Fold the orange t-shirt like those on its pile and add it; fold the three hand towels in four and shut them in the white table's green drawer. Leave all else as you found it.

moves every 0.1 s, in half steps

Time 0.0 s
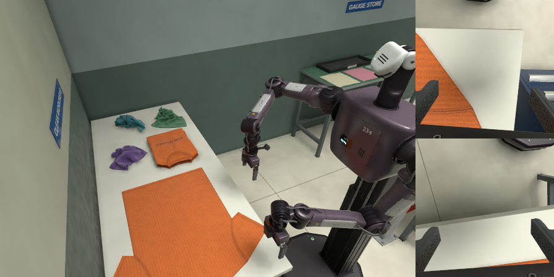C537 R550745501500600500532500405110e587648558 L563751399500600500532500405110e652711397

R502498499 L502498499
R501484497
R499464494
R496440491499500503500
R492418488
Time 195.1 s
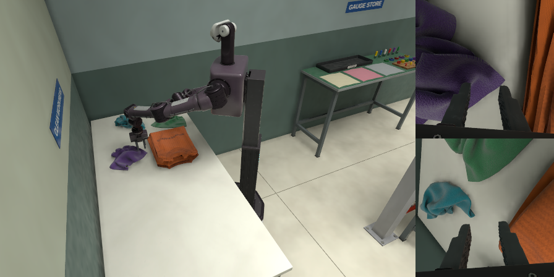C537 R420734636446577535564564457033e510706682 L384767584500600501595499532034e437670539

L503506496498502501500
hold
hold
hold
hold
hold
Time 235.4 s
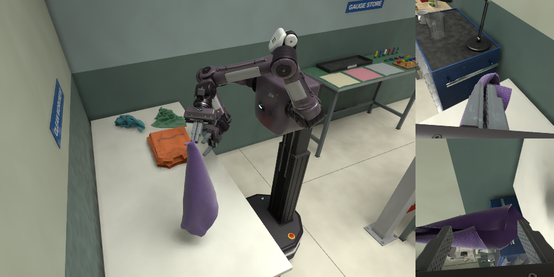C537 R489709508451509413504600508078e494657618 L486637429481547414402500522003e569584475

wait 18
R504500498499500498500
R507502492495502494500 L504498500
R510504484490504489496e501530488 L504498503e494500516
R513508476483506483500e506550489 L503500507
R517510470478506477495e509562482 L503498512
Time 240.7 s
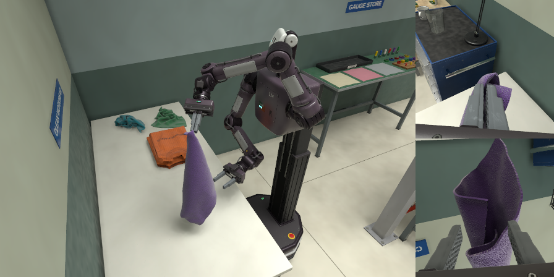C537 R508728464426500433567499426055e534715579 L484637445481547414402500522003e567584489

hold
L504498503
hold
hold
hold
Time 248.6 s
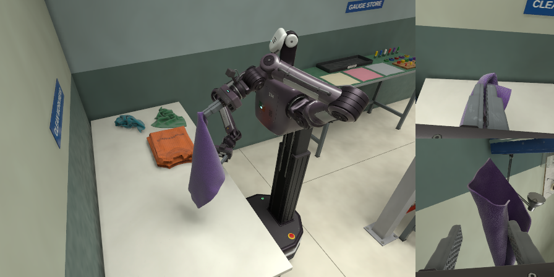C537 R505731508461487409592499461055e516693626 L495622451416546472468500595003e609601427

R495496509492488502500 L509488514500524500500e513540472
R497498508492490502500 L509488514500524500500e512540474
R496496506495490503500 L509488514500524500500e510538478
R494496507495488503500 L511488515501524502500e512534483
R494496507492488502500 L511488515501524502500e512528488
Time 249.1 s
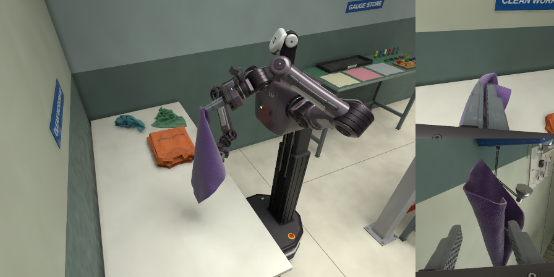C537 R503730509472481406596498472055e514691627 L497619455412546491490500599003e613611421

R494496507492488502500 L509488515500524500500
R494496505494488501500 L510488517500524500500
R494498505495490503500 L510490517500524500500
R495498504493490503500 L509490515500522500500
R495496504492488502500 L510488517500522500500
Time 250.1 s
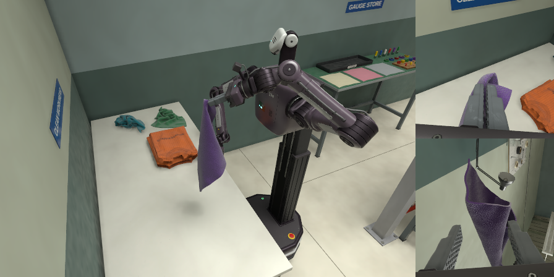C537 R500729511486472405599498486055e513690625 L499615460413547518520500598003e618619418

hold
hold
L502500504
hold
hold
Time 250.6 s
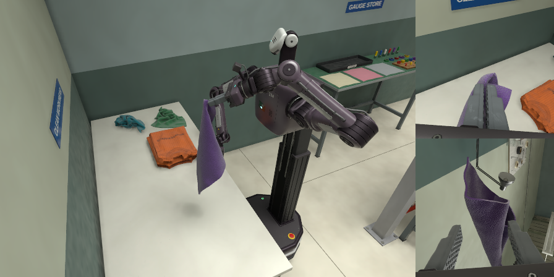C537 R500729511486472405599498486055e513690625 L499616460413547518520500598003e618619418

hold
R498498501496494502500 L506494508500510500500
R495498503494488501500 L509492514500520500500
R495496503494488501500 L509492515500524500500
R496496502494488501500 L510492517500524500500
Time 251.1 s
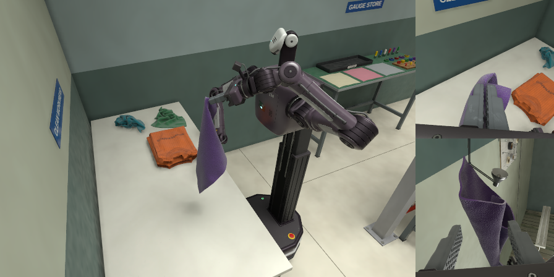C537 R499729511494468405600499494055e513691624 L501615463417547529533500594003e618621417

R496496502492488502500 L510492517500524500500
R496498502493488503500 L509494515500524500500
R498498501495488503500 L509496515500524500500
R496496502494490501500 L508496516501524502500
R498496501493490499500 L508498516500524500500
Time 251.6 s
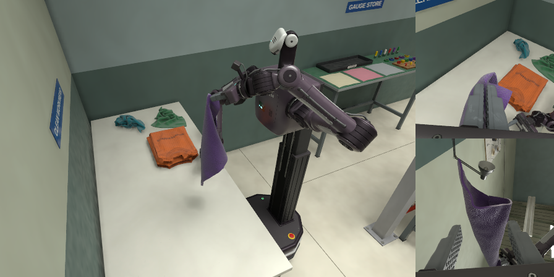C537 R497729511504462407600500505055e513694621 L502614467425547547553500585003e617622416

R500496500495490498500 L507498514500524500500
R499494498495490498500 L508500516500524500500
R501494497493490499500 L509498515500522500500
R501494497493490499500 L509498514500522500500e492492502
R501494497495490498500 L507498514500524500500e490490502
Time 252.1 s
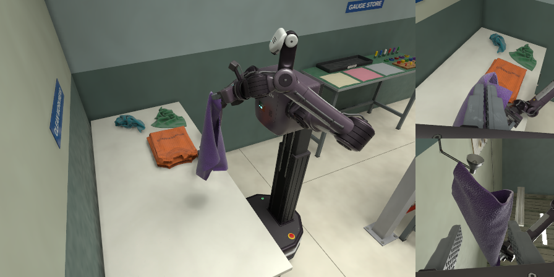C537 R497728510512458410599499513055e515697617 L504614470436547561569500573003e615622416

R500490496495490498500 L508498516500524500500
R500490496493490499500 L508498516500524500500
R502490495493490499500 L508498516500524500500
R503490492495490498500 L509500515500524500500
R503488492496490500500 L509500514500524500500
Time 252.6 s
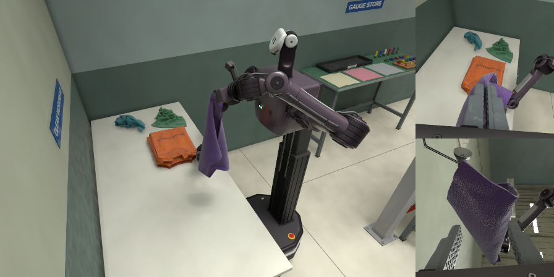C537 R497725508520452415597498524055e516701612 L506614474453547575585500553003e611619417

R503490492496490500500 L507498514500524500500
R503488492495490498500 L508498516501522502500
R503488492495490498500 L508498516501522502500
R504486489493490499500 L509498514500524500500
R504486489493490499500 L507500514500524500500
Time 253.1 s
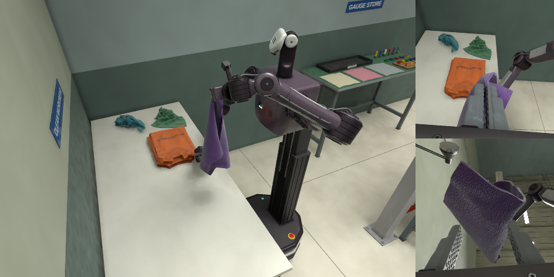C537 R497722505528447420594499534055e517704607 L507614477470547583594500534003e605617418

R506486489495490498500 L507498514500524500500
R506486489495490498500 L508498516500524500500
R505486487495490498500e512514464 L508498516500524500500
R505486487495490498500e511514462 L507498514500522500500
R505484487495490498500e509512467 L506500513500522500500
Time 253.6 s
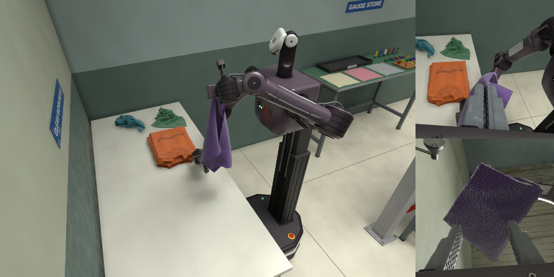C537 R498719501534443426590499543055e520707600 L508613480489547588599500512003e599612421

R505484487493490499500e509510472 L507500514500524500500
R507484486493490499500e509508472 L507498514500524500500
R507486488495490498500e508508470 L504498514500522500500
R504488489496492500500e503506474 L506498513500518500500
R503490492497494499500e502504481 L505500511500514500500
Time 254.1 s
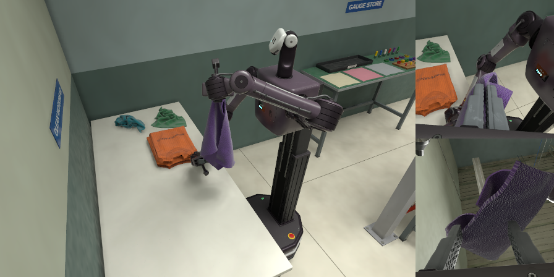C537 R499716497540439432587500550055e521709593 L509614483505547588600500494003e592608424

R503492496
hold
hold
hold
hold
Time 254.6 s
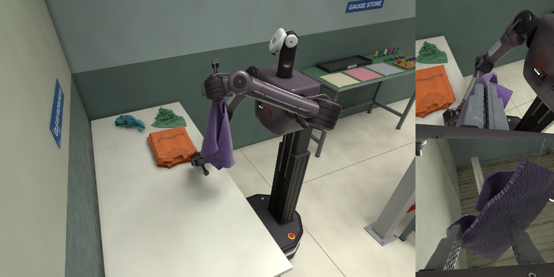C537 R499715496540438432586500551055e521709592 L509614483508547588600500491003e591608425

hold
L502498504
hold
hold
hold
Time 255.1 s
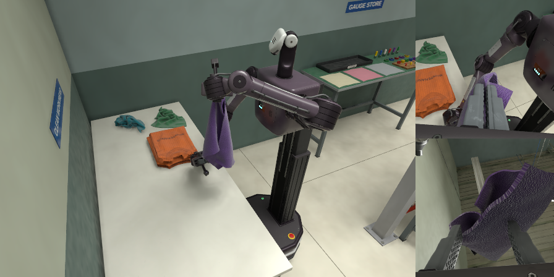C537 R499715496540438432586500551055e521709592 L509614483508547588600500491003e591608425

hold
L502498504
hold
hold
hold
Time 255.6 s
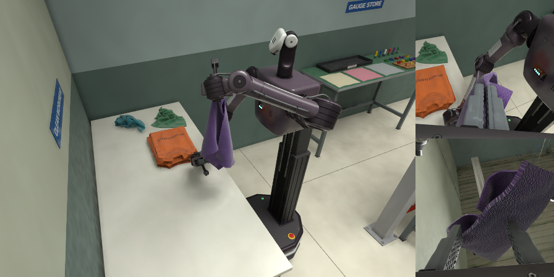C537 R499715496540438432586500551055e521709592 L509614483508547588600500491003e590608425

hold
hold
hold
hold
hold
hold
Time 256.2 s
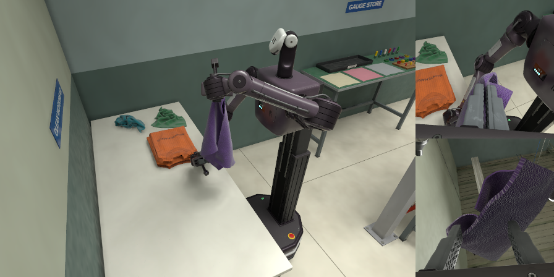C537 R499715496540438432586500551055e521709592 L509614483508547588600500491003e590608425

hold
hold
hold
hold
hold
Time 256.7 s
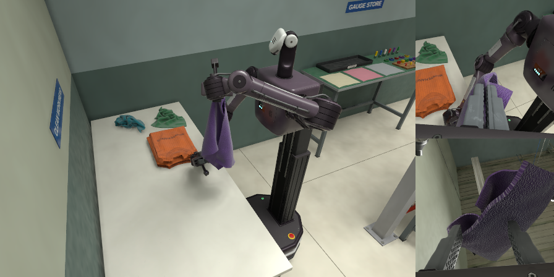C537 R499715496540438432586500551055e521709592 L509614483508547588600500491003e590608425

hold
hold
hold
hold
hold
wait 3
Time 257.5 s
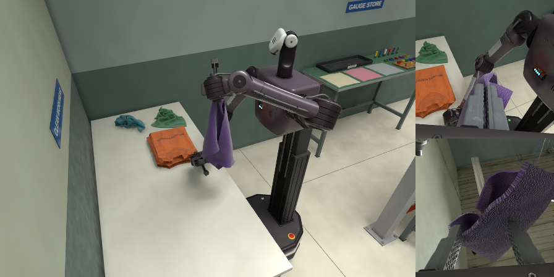C537 R499715496540438432586500551055e521709592 L509614483508547588600500491003e590608425

hold
hold
hold
hold
hold
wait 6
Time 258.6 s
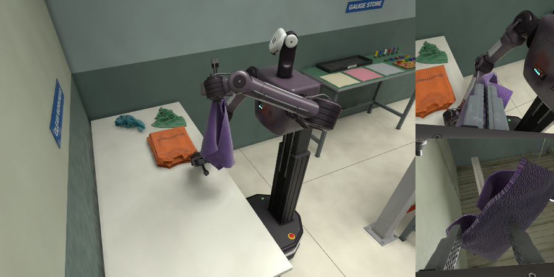C537 R499715496540438432586500551055e521709592 L509614483508547588600500491003e590608425

hold
hold
hold
hold
hold
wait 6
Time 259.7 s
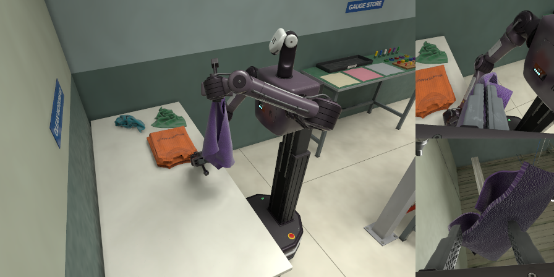C537 R499715496540438432586500551055e521709592 L509614483508547588600500491003e590608425

hold
hold
hold
hold
hold
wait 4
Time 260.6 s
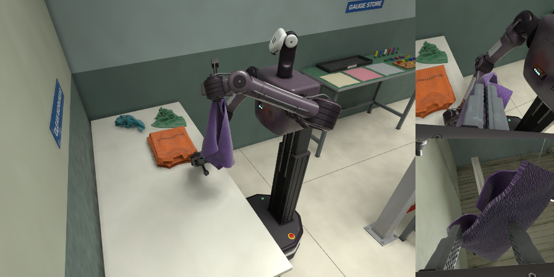C537 R499715496540438432586500551055e521709592 L509614483508547588600500491003e590608425

hold
hold
hold
hold
hold
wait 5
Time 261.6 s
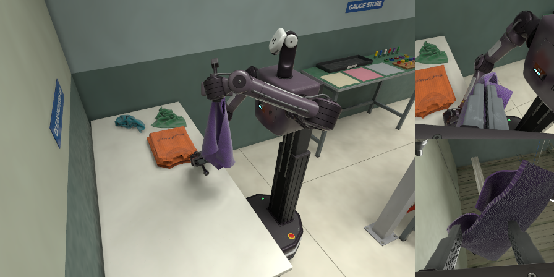C537 R499715496540438432586500551055e521709592 L509614483508547588600500491003e590608425

hold
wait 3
R496504500497496499497
R489510496495492498500
R485514492491488495492
R484514490489484492500
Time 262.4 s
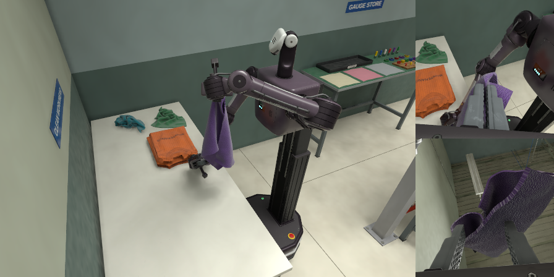C537 R497718495543435437583500556047e524711584 L509613483508547588600500491003e590608425

R489510490489482490493
R493502490488482493500
R501494488490486493496e489472439
R508486485493490494500e491480467
R516476486e495498503
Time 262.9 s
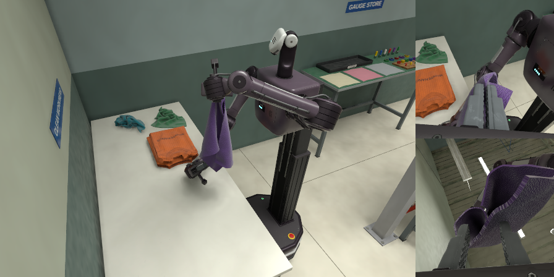C537 R495718491545426450574500567036e524706567 L509614483508547588600500491003e591608425

R520464486e497510530
R524460489500500500500e497510537
R522462490e497508530
R518470492
R516478497
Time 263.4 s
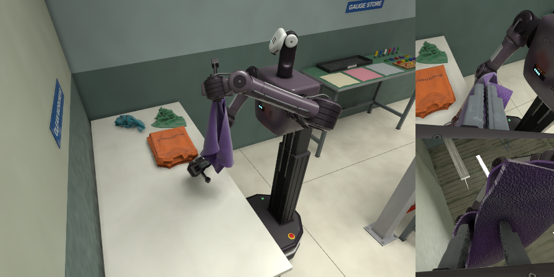C537 R500709487546426451574500568036e523709577 L509614483508547588600500491003e591608425

hold
hold
R502498504
hold
hold
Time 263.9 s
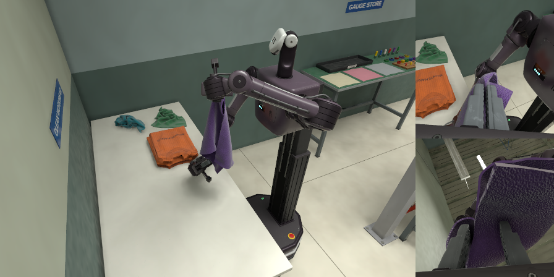C537 R501708486545426451574500568036e523709578 L509614483508547588600500491003e591608425

hold
hold
hold
hold
hold
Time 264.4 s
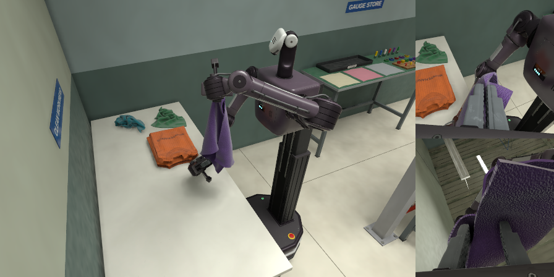C537 R501708486545426451574500568036e523709578 L509614483508547588600500491003e591608425

hold
hold
hold
hold
hold
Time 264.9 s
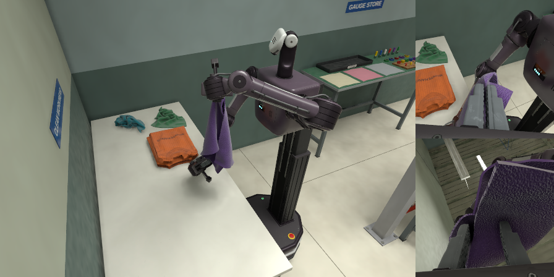C537 R501708486545426451574500568036e523709578 L509614483508547588600500491003e591608425

hold
hold
hold
hold
hold
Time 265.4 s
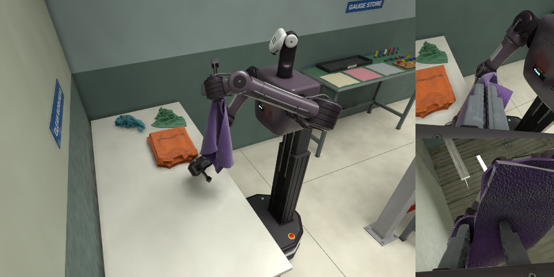C537 R501708486545426451574500568036e523709578 L509614483508547588600500491003e591608425

hold
hold
hold
hold
hold
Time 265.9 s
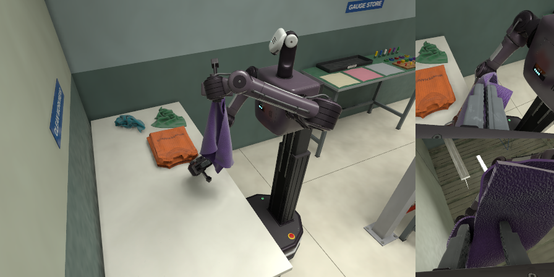C537 R501708486545426451574500568036e523709578 L509614483508547588600500491003e591608425

hold
hold
hold
hold
hold
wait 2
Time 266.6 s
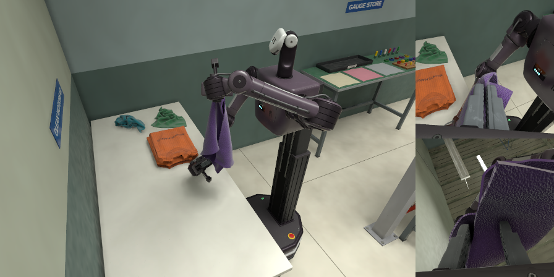C537 R501708486545426451574500568036e523709578 L509614483508547588600500491003e591608425

hold
hold
hold
hold
hold
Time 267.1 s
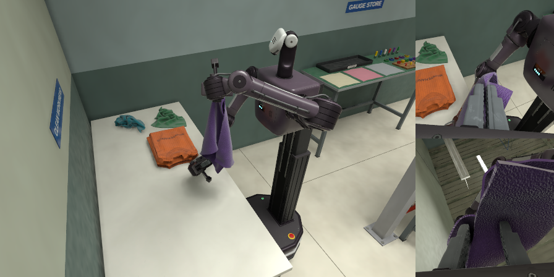C537 R501708486545426451574500568036e523709578 L509614483508547588600500491003e591608425

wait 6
L506494504
R502498504500500500497 L508490503
R502498504500500500509 L512484501
L515482499
L515480499
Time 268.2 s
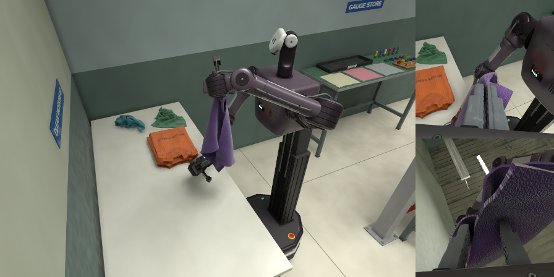C537 R501708486545426451574500568036e523709578 L511611482508547588600500491003e592607425

R502496504498500501507 L516480501
L515480504
R501498502500500500500 L516482506
L517482508
L519484511
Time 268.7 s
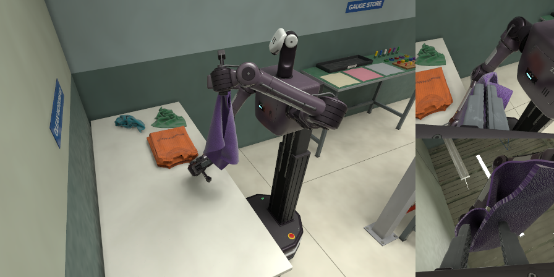C537 R501708486545426451574500568033e523709578 L515606482508547588600500491003e594606425

L518486514
L517488517
L512492516500502500500
L509496514
R502498504 L505498511
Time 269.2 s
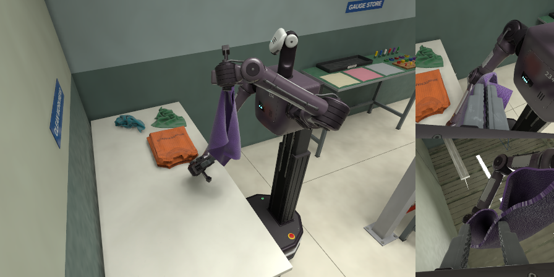C537 R501708486545426451574500568033e523709578 L518604485509547588600500490003e596607424

hold
hold
hold
hold
hold
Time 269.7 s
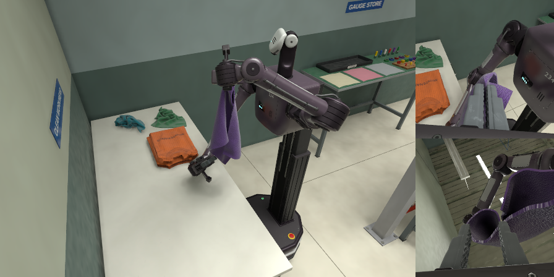C537 R501708486545426451574500568033e523709578 L518604485509547588600500490003e596607424

hold
hold
hold
hold
hold
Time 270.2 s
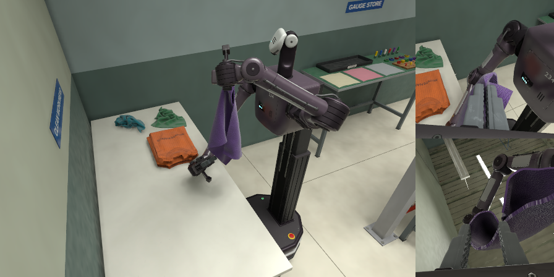C537 R501708486545426451574500568033e523709578 L518604485508547588600500490003e596607424

hold
hold
hold
hold
hold
